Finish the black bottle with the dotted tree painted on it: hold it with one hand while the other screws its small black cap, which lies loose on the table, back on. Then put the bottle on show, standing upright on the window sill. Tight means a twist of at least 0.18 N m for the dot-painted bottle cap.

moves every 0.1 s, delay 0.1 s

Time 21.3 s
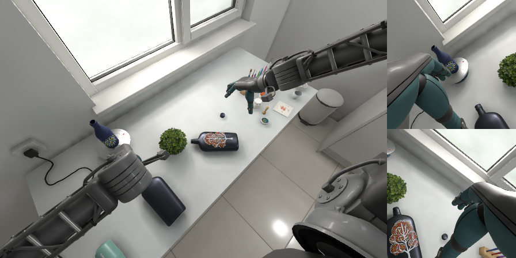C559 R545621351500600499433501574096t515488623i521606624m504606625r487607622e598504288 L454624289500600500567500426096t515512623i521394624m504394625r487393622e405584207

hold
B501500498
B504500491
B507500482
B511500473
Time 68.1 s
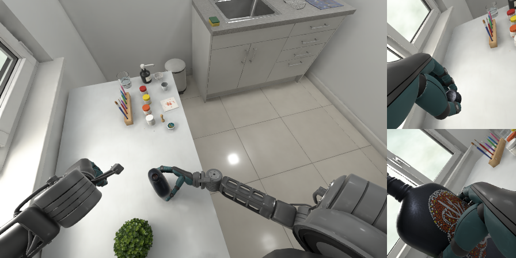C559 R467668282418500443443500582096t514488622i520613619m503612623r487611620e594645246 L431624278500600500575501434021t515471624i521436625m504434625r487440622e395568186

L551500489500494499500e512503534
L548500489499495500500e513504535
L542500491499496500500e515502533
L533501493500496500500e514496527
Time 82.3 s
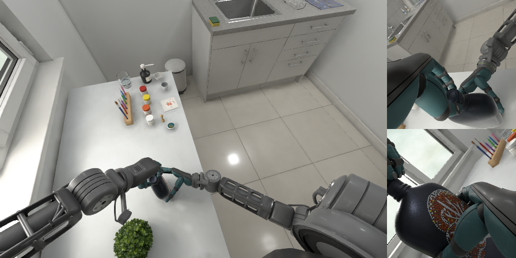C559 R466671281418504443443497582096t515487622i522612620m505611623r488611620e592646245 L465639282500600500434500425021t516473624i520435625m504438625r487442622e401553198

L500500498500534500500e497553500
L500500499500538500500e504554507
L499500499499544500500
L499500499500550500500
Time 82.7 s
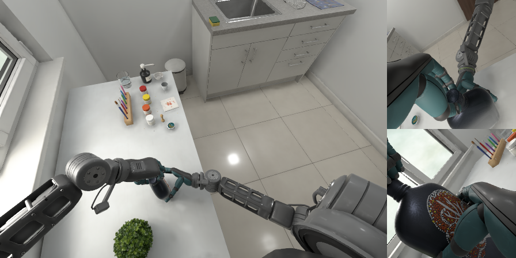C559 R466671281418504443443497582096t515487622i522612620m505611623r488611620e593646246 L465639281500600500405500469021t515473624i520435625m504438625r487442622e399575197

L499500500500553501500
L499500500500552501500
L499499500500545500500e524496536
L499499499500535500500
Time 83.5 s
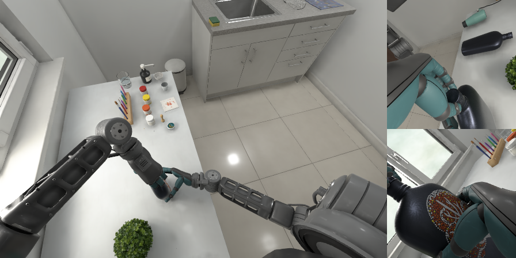C559 R466671281418504443443498582096t516487622i522612620m504611623r488611620e593646246 L465639281500600500424500565021t515472624i520435626m504438625r487442622e414580220

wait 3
L499498500
hold
L500498500
hold
L500498500500501500500t502474491i500521493m500508497
L500498500500512500500t502473490i500521492m500509496
L499498500500526500500
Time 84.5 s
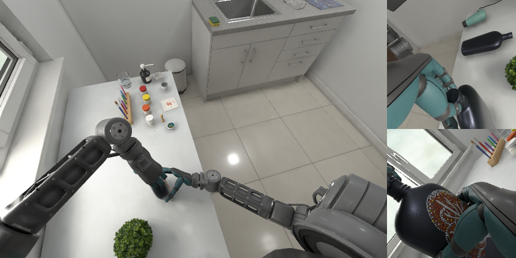C559 R466671281418504443443498582096t516487622i522613620m504611623r488611620e593645246 L465639281500600500424500565021t515472624i521435626m504438625r487442622e414580220

L500498501500533500500e518492520
Rt493537502m501482502 L500498501499535501500
L500498501499535501500e519489518
L500498501500533500500e515482514
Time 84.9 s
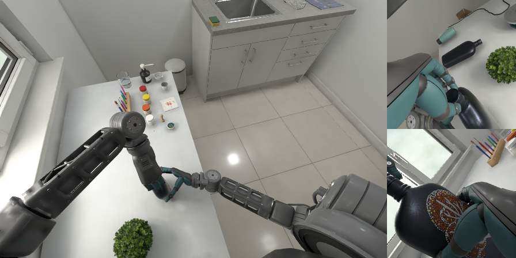C559 R466671281418504443443498582096t516487622i522613620m504611623r488611620e593645246 L464639281500600500460500592020t515472624i523436625m503438625r487442622e421578227

L499498501500522500500
L499498500500509501500
hold
L499498500500501500500
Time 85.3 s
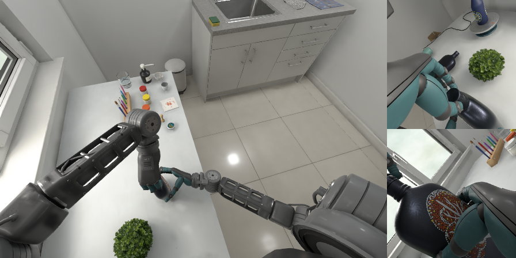C559 R466671281417504444444499583096t516487622i522613620m505611623r488610620e593645246 L465639282500600500492500600020t519472624i522435626m503439625r487442622e425574231

Rt491537502r501488503 Lt497474490i498521492
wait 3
Lt496478492i498518493m501507497
Lt498490498i499508498m501503499
Lt500501500i500499500m500499500r500499500
Lt500503500i501498500m500497500r500497500
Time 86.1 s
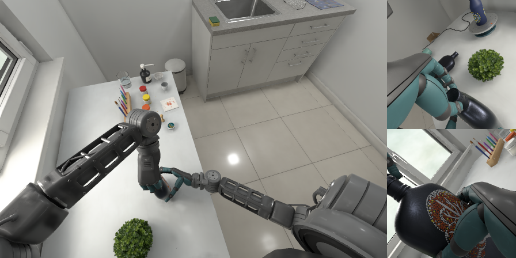C559 R466671281417504444444499583096t516487622i522613620m505611623r488611620e593645246 L464639282500600500493500600021t518472624i521434626m503438625r487442622e425574231

Lt500504500i501496500m500496500r500495500
Lt498509500i500491499m500488499r500488500
Lt498507500i499493499m501488499
Lt497504501i499496500m501492500r500489500
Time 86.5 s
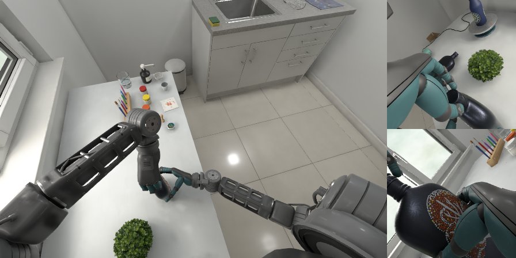C559 R466671281418504443443499582096t516487622i522612620m505611623r488611620e593645246 L464638282500600500493500600032t518477624i522429626m503432625r487436622e425573231

L501501499500499500500i499500500m501498500r500494500
L501501499500490500500m500501500
L501500499500478500500t499499500e492502494
L500500499500465500500
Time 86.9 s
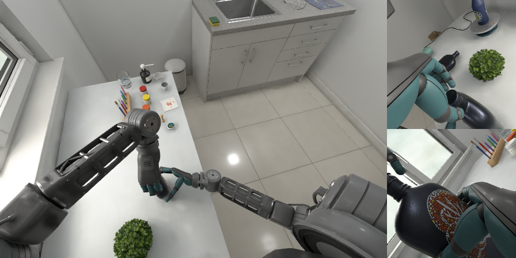C559 R466671282418504443443498582096t515487622i522612620m505611623r488611620e593646246 L464639282500600500487500599041t515481625i521425625m504424625r487425622e425574231

L500500499500454500500e476507477
L501501498500449499500e471505471
L501500498500448499500
L501500499500448500500e470502463
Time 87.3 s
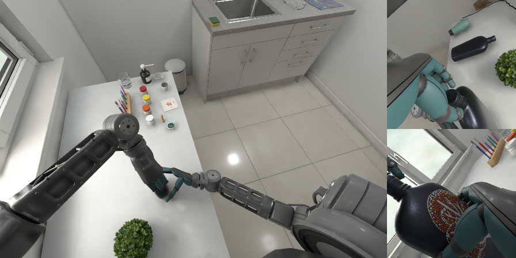C559 R466671282418504443443498582096t515487622i522612620m505611623r488611620e593646246 L465639282499600500430500572040t515481625i521426625m504425625r487425622e415576222

L502500499501448500500
L501500499501448499500e474493460
L501500499501449499500
L501500500501454499500e484484469
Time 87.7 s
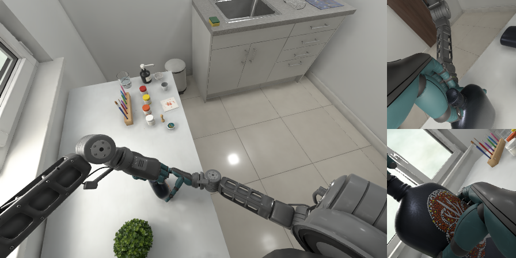C559 R466671282418504443443498582096t515487622i522612620m505611623r488611620e593646246 L465638281499600500400499501040t515481625i521426625m504425625r487425622e403575206

Re498498497 L501500500501460499500e490474480
L501500500500464500500
L500500499500467500500
L501500499500470499500
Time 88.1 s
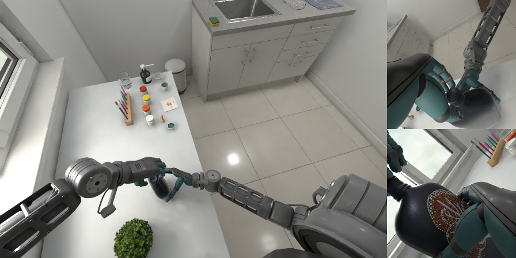C559 R466672282418504443443498582096t515487622i522612620m505611623r488611620e592646245 L465639282499600500419499442040t515481625i521426625m504425625r487425622e399565197

L501500499500472499500e501488498
L501500499500472500500e499500497
L500500499500469500500
L500500500500467500500
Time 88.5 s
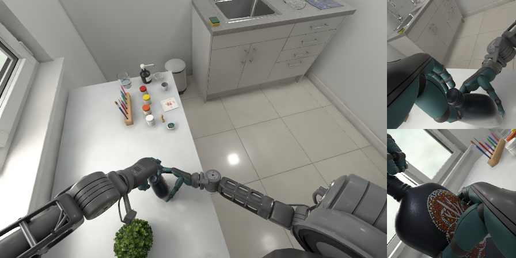C559 R466671282418504443443498582096t515487622i522612620m505611623r488611620e592646246 L465639281500600500451499413040t515481625i521426625m504425625r487425622e399559195

L500500501500466500500
L500500501501459500500
Rt494538502m500483502r500487504 L500500500501452500500e511515526
L501500500501449500500
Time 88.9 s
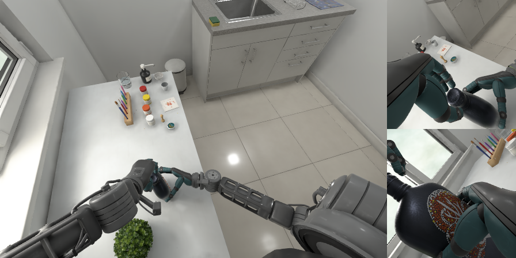C559 R466671281418504443443498582096t515487622i522612620m505611623r488611620e593646246 L465639282500600499503499400040t515481625i521426625m504425625r487425622e399566198

L501500500500449500500e521511539
Rr500488503 L501500499500457500500
L500500499500468500500
L500501499499483500500
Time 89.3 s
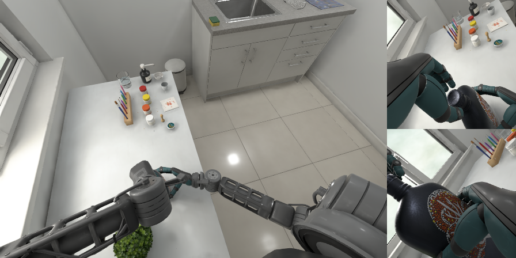C558 R466671281418504443443498582096t515487622i522613620m505611623r488611620e593645246 L465638282500600501568500427040t515481625i521426625m504425625r487425622e407571213

hold
hold
L500500499500500500500
hold
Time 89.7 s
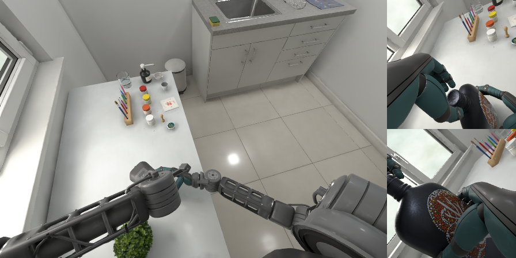C559 R466671281418504443443498582096t515487622i522613620m505611623r488611620e593646246 L465638282500600500578500438040t515481625i521426625m504425625r487425622e410573216

Lt500494499i500504500m500504500r500506500
L502502501500499500500
L503503502500498500500t500495500i500504500m500504500r500506500
L503502501500498500500t500497500i500504500m500504500r500506500
L501500500500498500500t500502500i500504500m500504500r500506500
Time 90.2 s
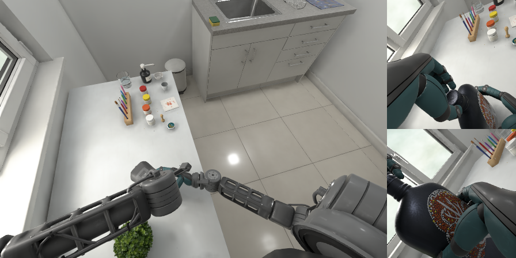C559 R466671281418504443443498582096t515487622i522613620m505611623r488611620e593645246 L465639282500600500579500439032t515476624i521429625m504429625r487431622e410573217

L500500499500498500500t500503500i500504500m500504500r500506500
L501500500500498500500i500504500m500504500r500506500
L501500500i500504500m500504500r500506500
Li500504500m500504500r500506500
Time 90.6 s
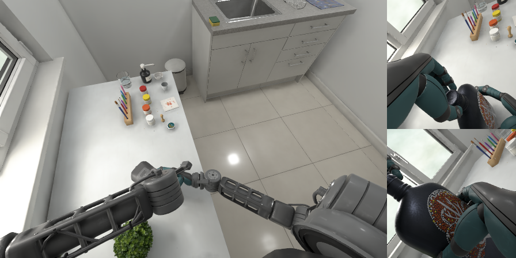C559 R466671281418504443443498582096t515487622i522613620m505611623r488611620e593645246 L466639282500600500581500442029t515478624i521434625m504434625r487438622e411574218

L500501499500508500500i500499500m500504500r500506500
Rt495538502 L501501499500518500500i500499500m500502500r500506500e490491488
L501500498500523500500t501491499i500504499r500497499
L501500498500522500500t502480495i500512497m501503498
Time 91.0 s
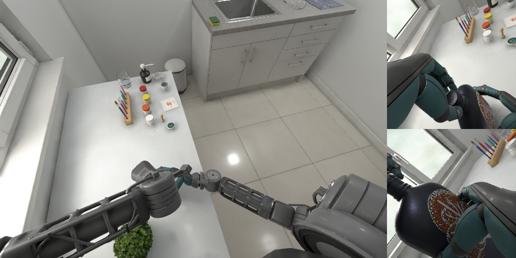C559 R466671282418504443443498582096t515487622i522613620m505611623r488611620e593646246 L466639282500600500573500432027t515478624i521435625m504437625r487446622e409572215

L501500499500513500500t503472491i499517494m501506497
Lt501479494i499514495
Lt500479494i499517495m500507498r500501500
hold
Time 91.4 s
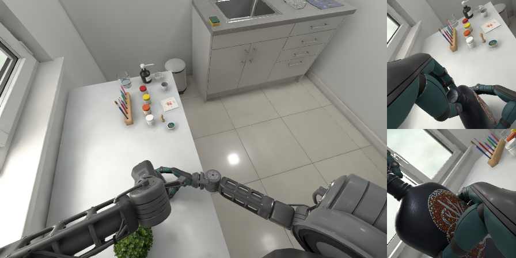C559 R466671281418504443443498582096t515487622i522613620m505611623r488611620e593646245 L466639282500600500558500418022t516473624i521435625m504438625r487441621e406570211

hold
Li499516495
L501501499t501476492i499518494m501507497
Lt501479494i499516495m501506498
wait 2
Rt496538502m499483502r500489503 L501502499499511500500t501474491i500519493m500508496
L501502499499522500500t501471490i500521492e490492485
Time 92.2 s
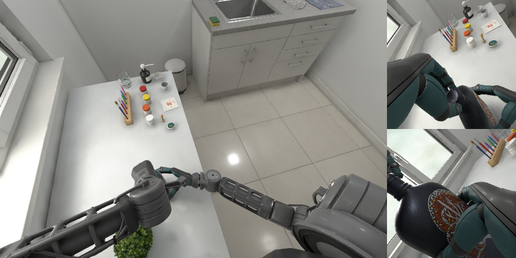C559 R466671281418504443443498582096t515487622i522613620m505611623r488611620e593646245 L466639282500600501558500418022t516474624i520436626m504438625r487442621e406571211

L501501498500526500500t501470489m501508496
L501501498500524500500t499471489i499522491m501507497
L501501498500515500500t497471489
Lt495472489i498524491m500506498
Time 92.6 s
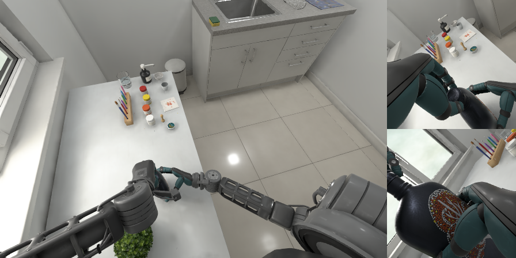C559 R466671281417504444444498582096t515487622i522613620m505611623r488611620e592646245 L466639282499600500528501404020t520472624i522435626m504440624r487442621e402568204

L502501499
hold
Lt496479493i501519494m501505498
Lt499493498i501507498m501502499
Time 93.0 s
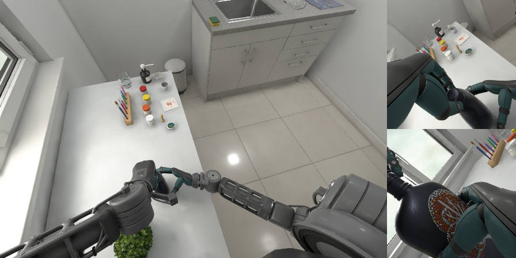C559 R466671281417504444444497583096t515487622i522613620m505611623r488611620e592646245 L466639282499600501523501403020t519472624i519434626m504440624r487442621e401568203

Lt501501500i501499500m500499500r500499500
Lt500503500i500497500m500497500r500496500
Lt499505500i500496500m500495500r500494500
Lt497508500i501494499m500489500r500489500
Lt497505500i502495499m500489500r500489500
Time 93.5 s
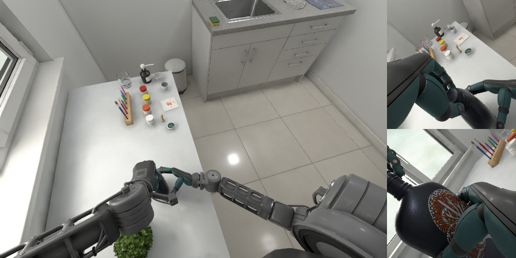C559 R466671281418504443443498582096t515487622i522613620m505611623r488611620e592646245 L466639282500600500523500403031t519477624i519429626m504433625r487436621e401568203

L500500500t497502500i502498499
L500498500t498505500i501495500m500493500r500490500
L500489500t498506500i500494500m500495500r500491500
L499478499e498484496
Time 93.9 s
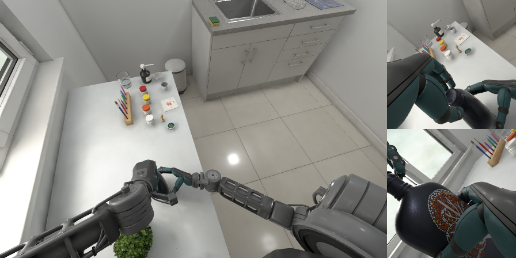C559 R466671281418504443443498582096t516487622i522613620m505611623r488611620e592646245 L466638282500600500523500403043t516482624i521424625m503423625r487425621e401568203

L492469495500496500500i500498500
R501501499 L485466492500492500500
R501491498 L479471488499488500500
R501477498e515497511 L474477485499486500500
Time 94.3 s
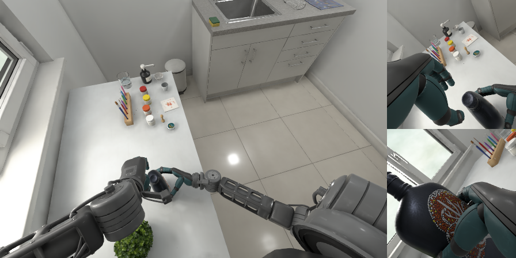C559 R466671281418504443443498582096t515487622i521613620m504611623r488611620e592646245 L462626280500600501531501405050t515486624i521421625m503421625r487420621e400561199

R500462501e520494520 L472482484500484500500e493489477
R499454502t502538502i500478505m501482502r501487504e523490529 L471483486500484500500e494489478
R500450501e523486539 L472484486500485500500e495491479
R500450500e523481553 L474486486500485500500
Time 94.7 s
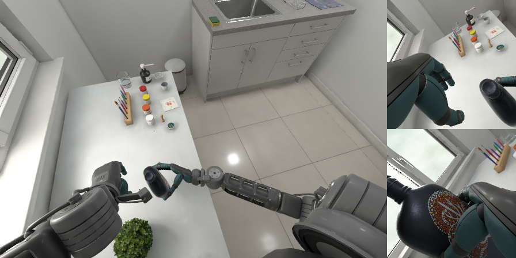C559 R466655281418505443443499582096t511487622i521613620m504612623r487612620e600643254 L449617273500600500552500415050t515486624i521421625m503421625r487420621e397556189

R499450500500500501500t502538503r501489503e519471573 L477487488500487500500
R499451502e511459585 L482490492500490500500
R500459502t503538503r501490503e504458572 L490494496
R501470502e499467548 L497498499
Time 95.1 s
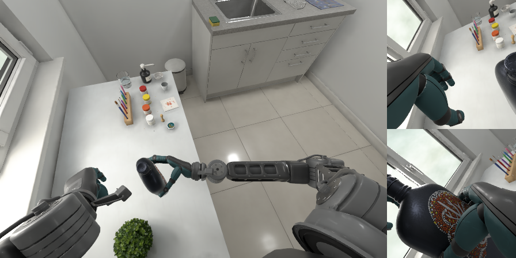C559 R466634281418504443443498582096t512487622i521612620m504612623r487611620e608630284 L440612268500600501566500425050t515486624i521421625m503421625r487420621e395554181

R501483500e499482523
R500494500
hold
hold
